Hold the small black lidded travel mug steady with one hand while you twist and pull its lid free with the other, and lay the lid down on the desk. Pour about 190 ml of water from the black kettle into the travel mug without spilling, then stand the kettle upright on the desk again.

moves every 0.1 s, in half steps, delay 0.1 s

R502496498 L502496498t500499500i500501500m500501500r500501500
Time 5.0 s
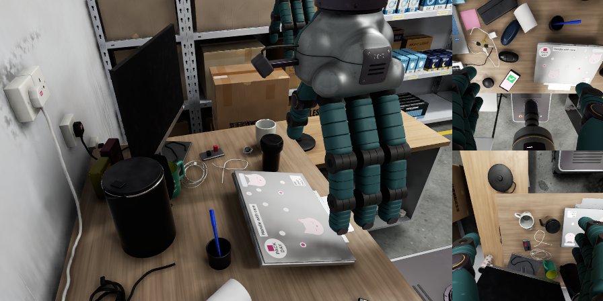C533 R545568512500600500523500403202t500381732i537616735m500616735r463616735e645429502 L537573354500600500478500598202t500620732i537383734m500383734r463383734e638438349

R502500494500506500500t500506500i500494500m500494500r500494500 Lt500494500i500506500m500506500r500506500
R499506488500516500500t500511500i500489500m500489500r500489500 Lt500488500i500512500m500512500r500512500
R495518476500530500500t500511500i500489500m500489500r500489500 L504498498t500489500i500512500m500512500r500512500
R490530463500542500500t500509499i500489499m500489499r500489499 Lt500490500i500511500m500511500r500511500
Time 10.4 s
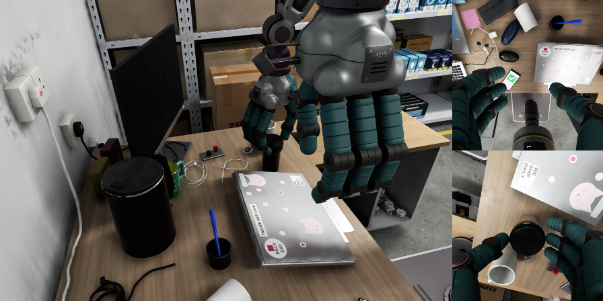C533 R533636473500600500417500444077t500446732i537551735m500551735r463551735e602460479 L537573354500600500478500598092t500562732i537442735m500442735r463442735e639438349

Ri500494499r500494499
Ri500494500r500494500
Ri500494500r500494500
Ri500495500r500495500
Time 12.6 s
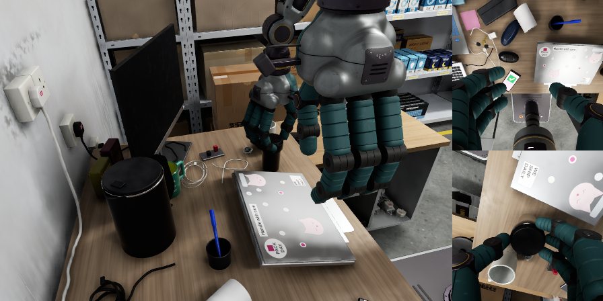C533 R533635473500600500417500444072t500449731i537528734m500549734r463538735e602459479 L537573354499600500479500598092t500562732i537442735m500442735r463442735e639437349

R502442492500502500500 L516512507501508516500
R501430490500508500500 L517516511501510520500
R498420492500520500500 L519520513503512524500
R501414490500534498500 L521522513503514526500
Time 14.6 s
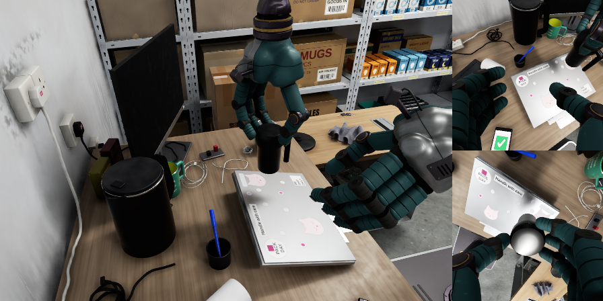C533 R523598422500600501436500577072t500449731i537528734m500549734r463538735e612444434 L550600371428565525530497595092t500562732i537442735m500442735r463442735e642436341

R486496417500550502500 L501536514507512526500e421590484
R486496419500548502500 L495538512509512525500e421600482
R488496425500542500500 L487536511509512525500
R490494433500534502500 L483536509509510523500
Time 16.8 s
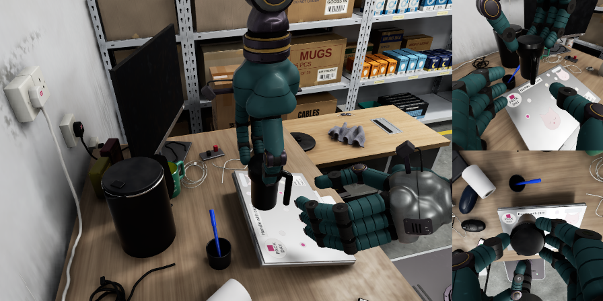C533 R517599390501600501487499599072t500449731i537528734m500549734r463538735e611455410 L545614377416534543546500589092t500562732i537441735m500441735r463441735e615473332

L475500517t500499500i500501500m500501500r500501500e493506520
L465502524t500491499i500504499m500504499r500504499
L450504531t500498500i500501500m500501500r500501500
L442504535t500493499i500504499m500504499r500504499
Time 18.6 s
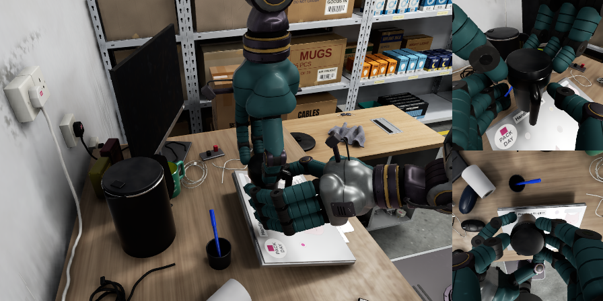C533 R517599391501600501487499599072t500449731i537528734m500549734r463538735e611455410 L519618391416534543546500589081t500556731i537447734m500447734r463447734e611478344

Rt500538488m500478495r500477493
hold
Lt500498500i500502500m500502500r500502500
Lt500496500i500505500m500505500r500505500
hold
Lt500496500i500505500m500505500r500505500
Lt500496500i500505500m500505500r500505500
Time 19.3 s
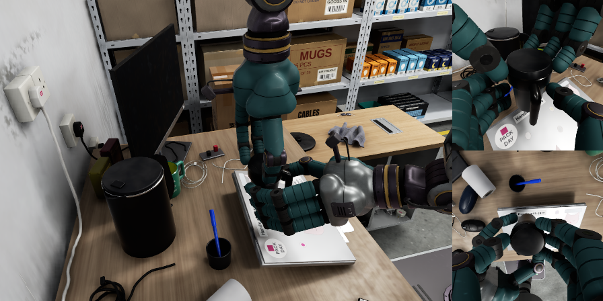C533 R517599390501600501487499599072t500449731i537528734m500549734r463538735e611455410 L520618391416534543546500589074t500553732i537451734m500451734r463451734e611478344

Lt500496500i500505500m500505500r500505500
Lt500496500i500505500m500505500r500505500
Lt500496500i500505500m500505500r500505500
Lt500496500i500505500m500505500r500505500
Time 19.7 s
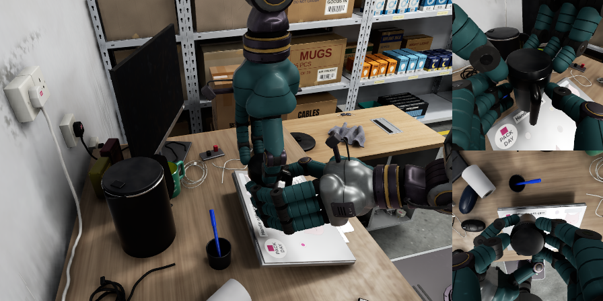C533 R517599390501600501487499599072t500449731i537528734m500549734r463538735e611455410 L520618391416534543546500589065t500549732i537456734m500456734r463456734e611478344

Lt500495500i500499500m500504500r500504500
Lt500501500i500499500m500499500r500504500
Lm500499500r500504500
Lr500500501
Lt500485497i500507499m500508499r500505499
Lt500470491i500515496m500515496r500513496
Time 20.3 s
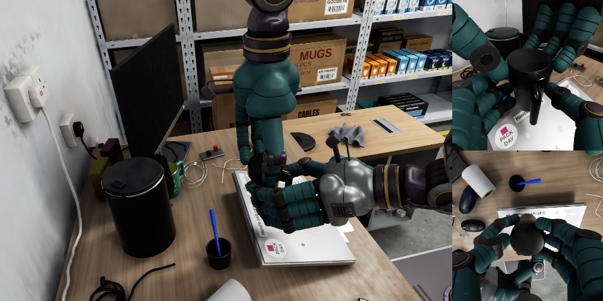C533 R517599390501600501487499599072t500449731i537528734m500549734r463538735e612455410 L520618391416534543546500589064t500549732i537456735m500457735r463461735e611478344

Lt500460486i500521494m500521494r500520493
Lt500463487r500520494
Lt500463487i500520495m500521494r500520494
hold
L502496500500500500500
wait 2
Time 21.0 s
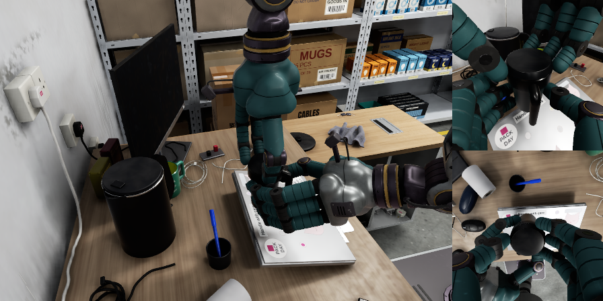C533 R517599390501600501487499599072t500449731i537528734m500549734r463538735e612455410 L519618391416534543546500589057t500545731i537459734m500459734r463462734e611478344

R502496500500498500500
R502494500500496500500
R502494500500492500500
R502494500500488500500 L504496500
R504492500500484500500
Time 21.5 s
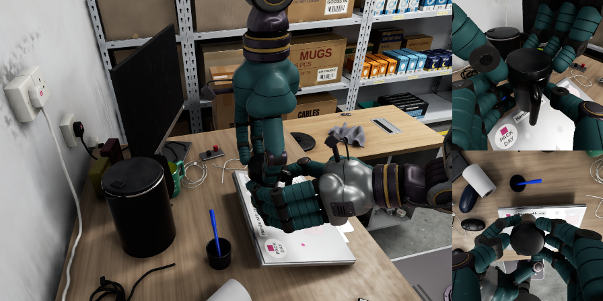C533 R517599390501600501485500599072t500449731i537528734m500549734r463537735e611455410 L519618391416534543545500589057t500545731i537459734m500459734r463462734e611478344

R502490500500482500500
R502488500500480500500
R502484500500478500500
R502480500500478500500
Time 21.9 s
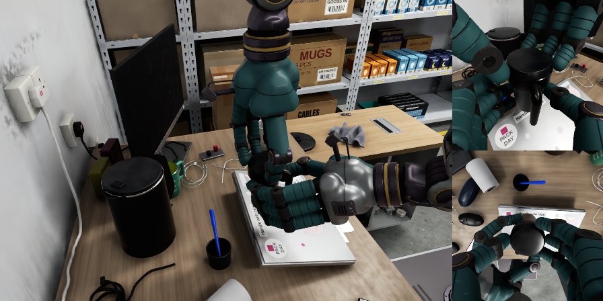C533 R517598390501600500475500597072t500449731i537528734m500549734r463537735e611454412 L519617391416534542544500590057t500545731i537459734m500460734r463463734e611478344

R502478500500476500500
R504478498500478500500
R504476498500482500500
R504472500500486498500
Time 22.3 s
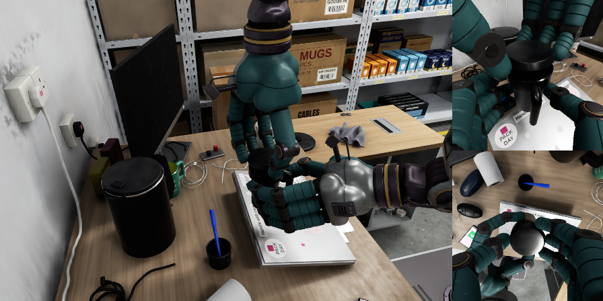C533 R517595390500600501459499591072t500449731i537527734m500549734r463537735e612452414 L520618391416534542545500589057t500545731i537460734m500460734r463463734e611478344

R504470502500490498500
R504472502500494500500
R502476500500496500500
R502482498500496500500
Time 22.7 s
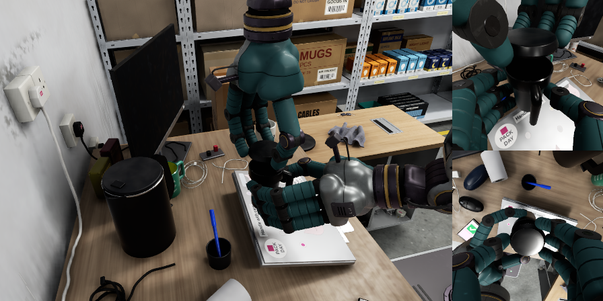C533 R517589390500600501452500588072t500449731i537527734m500549734r463537735e613450416 L520618391416534543546500589057t500545731i537460734m500460734r463463734e611478344

R502488498
hold
hold
hold
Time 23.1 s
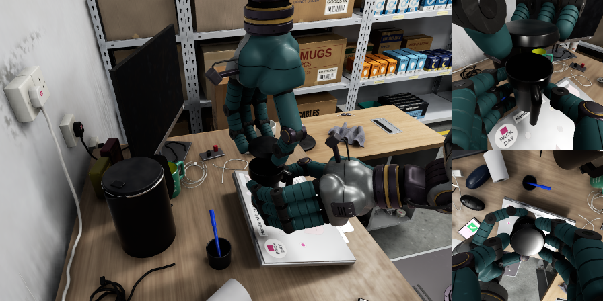C533 R517587390500600501450500587072t500449731i537527734m500549734r463537735e614449416 L520618391416534543546500589057t500545731i537460734m500460734r463463734e611478344

R496496508500502500500
R487496517500508500500
R474496533500516500500
R461494546500522500500
R445492561500528500500
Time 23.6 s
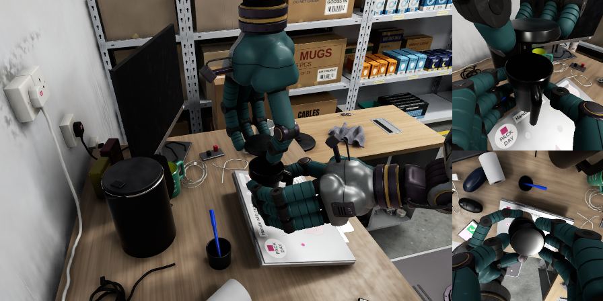C533 R514587393500600501456499590072t500449731i537527734m500549734r463537735e612451417 L520618391416534543546500589057t500545731i537460734m500460734r463463734e611478344

R434492573500532500500
R430494578500536502500t500538489i500483494r500478493
R430496580500538502500
R430502578500538502500
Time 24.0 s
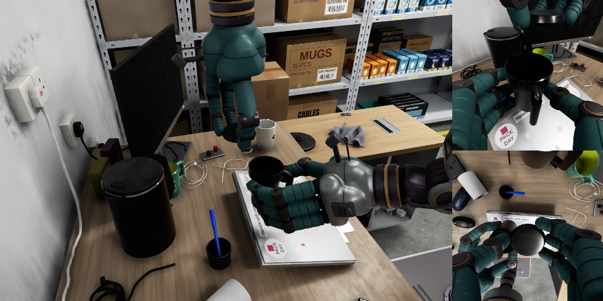C533 R500586407501600501477499597072t500449731i537527734m500549734r463537735e604459422 L520618391416534543545500589057t500545731i537460734m500460734r463463734e611478344

R432514578500536504500
R434534573500534504500
R440552567500530504500
R451572553500526504500
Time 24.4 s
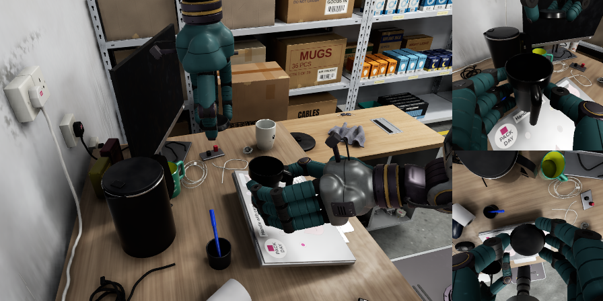C533 R485589424502600501504499600072t500449731i537527734m500549734r463537735e593475429 L520618391416534543545500589057t500545731i537460734m500460734r463463734e611478344

R464586542500520504500
R479596527500512504500
R487602513500506506500
R496606504
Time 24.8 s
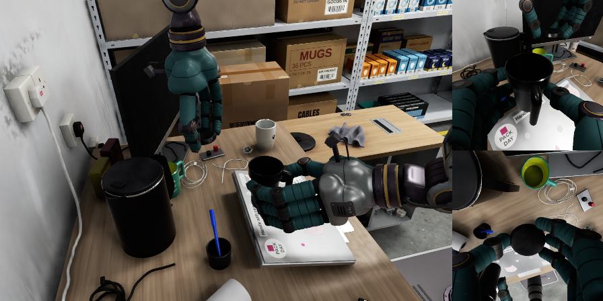C533 R477607433503600500520499598072t500449731i537527734m500549734r463537735e584495435 L519618391416534543545500589057t500545731i537460734m500460734r463463734e611478344

R500606500
R504606498502500504500
R504606498
R504606496
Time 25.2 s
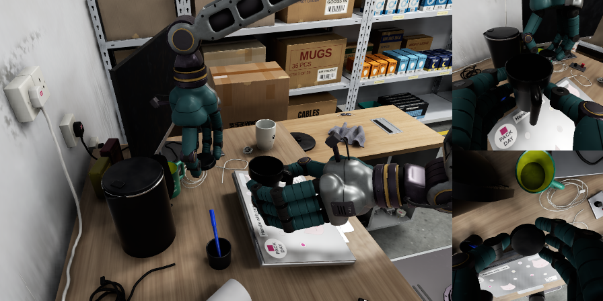C533 R476627434502600500521500598072t500449731i537527734m500549734r463537735e582508436 L520618391416534543546500589057t500545731i537460734m500460734r463463734e611478344

R504604496
R504596498
R504582496
R504554496
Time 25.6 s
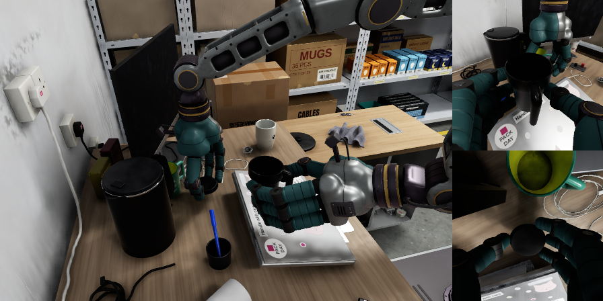C533 R476649434502600501521499598072t500449731i537527734m500549734r463537735e580526438 L520618391416534543545500589057t500545731i537460734m500460734r463463734e611478344

R504526498
R502506498
R504502498
hold
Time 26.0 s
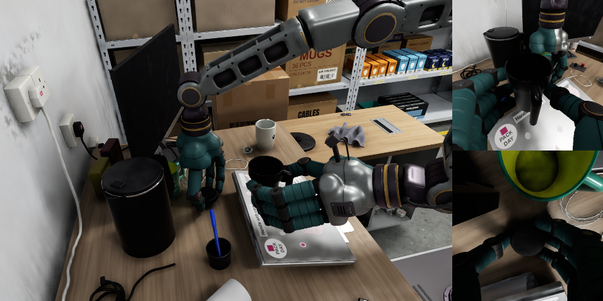C533 R475660434501600501521499598072t500449731i537527734m500549734r463537735e580534439 L520618391416534543546500589057t500545731i537460734m500460734r463463734e611478344

R506498500
R506496498
hold
hold
hold
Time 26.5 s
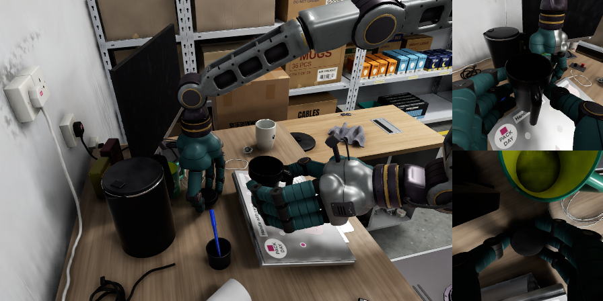C533 R475661434500600501521499598072t500449731i537527734m500549734r463537735e581535439 L520618391416534543546500589057t500545731i537460734m500460734r463463734e611478344

R506498500t500519496i500491497m500488498r500489497
Rt500499500i500499500m500499500r500499500
Ri500501500m500501500r500501500
Rt500499500i500502500m500502500r500502500
Rt500499500i500503500m500502500r500503500
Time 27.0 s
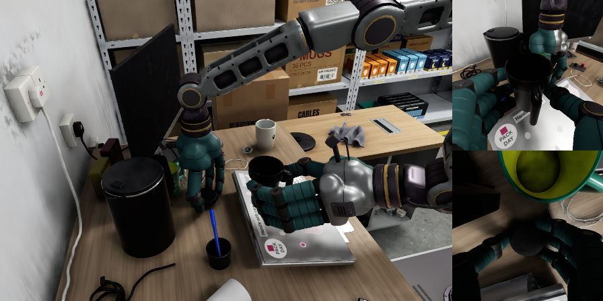C533 R475661434500600500521499598075t500446732i537528734m500550734r463538735e581536439 L520618391416534543546500589057t500545731i537460734m500460734r463463734e611478344

R508498500t500498500i500503500m500503500r500503500
Rt500491500i500514500m500509500r500514500
Rt500488500i500524500m500510500r500520500
Rt500487500i500529499m500507500r500521499
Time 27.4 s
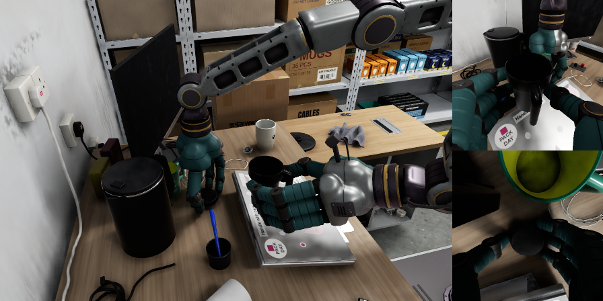C533 R475661434500600500521500598081t500445731i537533734m500554734r463542734e581535439 L520618391416534543546500589057t500545731i537460734m500460734r463463734e611478344

Rt500493500i500528498m500501500r500516499
Rt500502501i500515500m500498501r500506500
Rt500505501i500500501m500495501r500497501
Ri500496502
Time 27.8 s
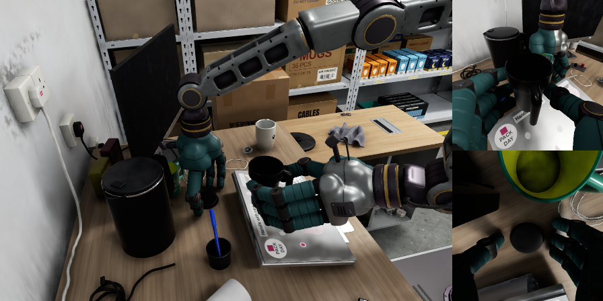C533 R475661434500600501521499598097t500435731i537562733m500560734r463563734e581535439 L520618391416534543546500589057t500545731i537460734m500460734r463463734e611478344

Rt500505500i500495501m500496500
R508492500i500495500r500496500
R508484500t500510498i500495499m500495499r500495499
R506464500t500521496i500489498m500489498r500489498
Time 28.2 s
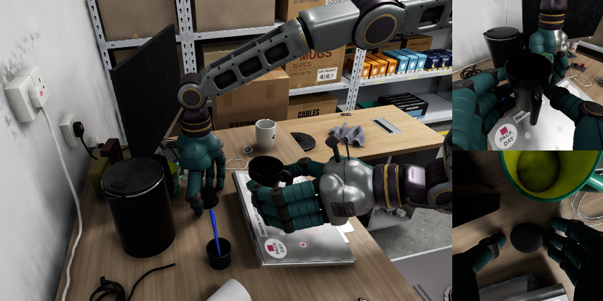C533 R475661434500600501521499598089t500440732i537559735m500556735r463558735e581535439 L520618391416534543546500589057t500545731i537460734m500460734r463463734e611478344

R506438500t500500501i500499500m500501500r500499500
R504418500498498504500t500494501m500503501e501430486 Le498504500
R500410502495494510500m500506501
R496410504495488516500
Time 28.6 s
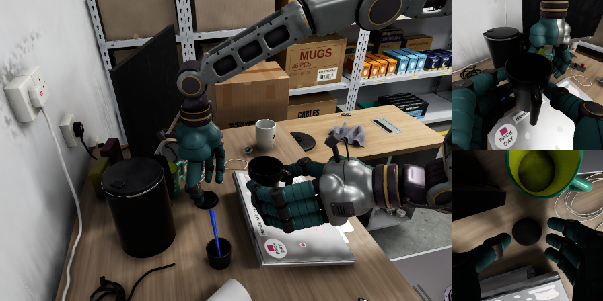C533 R475651434499600500520501598078t500447732i537554734m500553734r463553734e580521436 L519618391416534543546500589057t500545731i537460734m500460734r463463734e611478344

R492420506493484522500t500498500
R488430503491480526500
R488438505491478528500
R486440505491478528500
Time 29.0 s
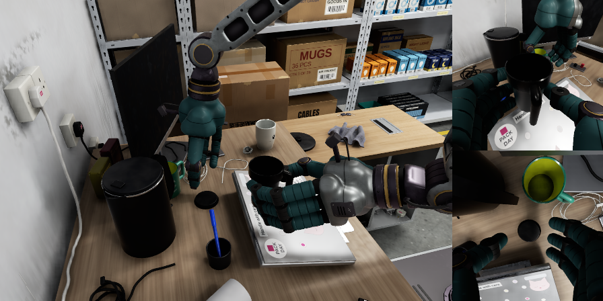C533 R473637435486599494511507599085t500442732i537556734m500556735r463555734e584493437 L520618391416534543546500589057t500545731i537460734m500460734r463463734e611478344

R488448505488480529500
R488458505486480529500
R490468507486478529500
R490476507487478527500
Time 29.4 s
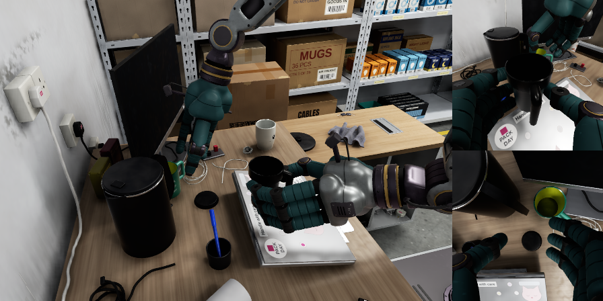C533 R468625435464592482489515598086t500442732i537556734m500556735r463555734e589477452 L520618391416534543546500589057t500545731i537460734m500460734r463463734e611478344

R492482506487478527500e507514625
R492488504487480527500e507532627
R492492504487482527500e507548631
R494496506487482525500e509566633
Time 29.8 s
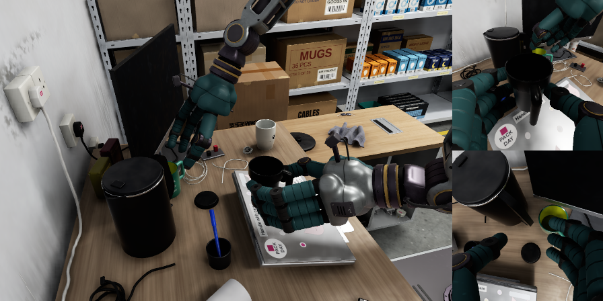C533 R465621436451581469470518594086t500442732i537556734m500556735r463555734e592476475 L519618391416534543546500589057t500545731i537460734m500460734r463463734e611478344

R494496506487480525500
R492500506485480525500e517600631
R492502508485480525500e519614623 Lt500462486i500518495m500520495r500519495
R492506506483480527500e524630615
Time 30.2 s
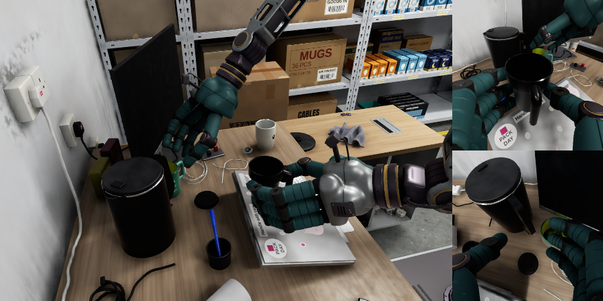C533 R464621436443571459457517589086t500442732i537556734m500556735r463555734e595488500 L520618391416534543546500589057t500545731i537460734m500460734r463463734e611478344

R492508508482478531500e528648608
R490510507482478533500
R489510509482478533500
R490512507482478533500
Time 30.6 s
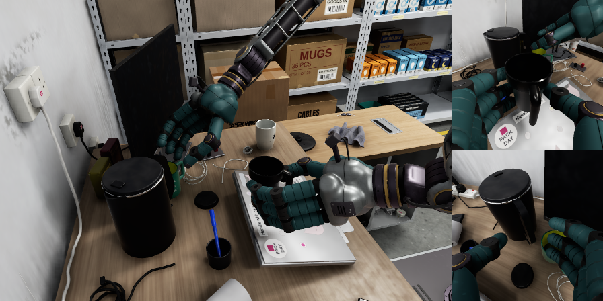C533 R461622436439554442438513578086t500442732i537556734m500556735r463555734e600511520 L520618391416534543546500589057t500545731i537460734m500459734r463462734e611478344

R490512507482480533500
R490514505484480533500
R490514505484480531500
R492512506487484527500
